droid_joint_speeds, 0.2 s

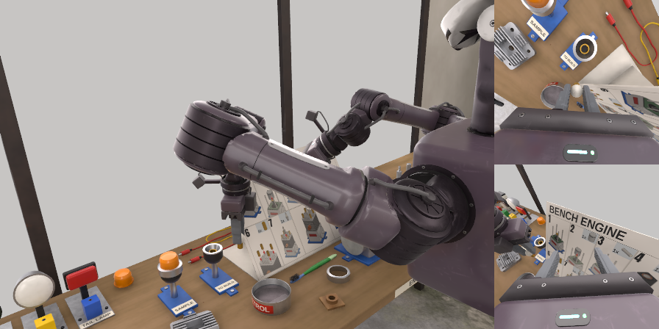R joints 86 36 -68 119 -67 -32 -54, 535 25 248, 67 46 -57, 57 -82 0, 69. L joints 126 41 -123 102 -74 22 7, 504 218 143, 5 -1 -100, 65 -76 4, 24. Torso joints 663. Base. Camera -197 699 618, 76 -56 -33, -61 -79 -6

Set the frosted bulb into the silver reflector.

[0.01, 0.00, 0.01, 0.00, -0.02, 0.01, 0.02, 0.38, -0.19, -0.37, -0.20, -1.10, -0.10, 0.32, -0.20, 0.82, -0.006, 0.000, 0.000, 0.00]
